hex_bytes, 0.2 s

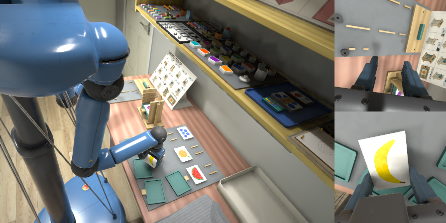R 69 894 660, -2 99 11, 84 8 -53, 71. L -237 744 1190, 41 85 33, 79 -51 34, 46. Base. Camera 954, 11 64 76, 99 -17 0

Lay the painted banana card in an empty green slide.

71B6A680C80C81B93740880080080080080080083A800800800
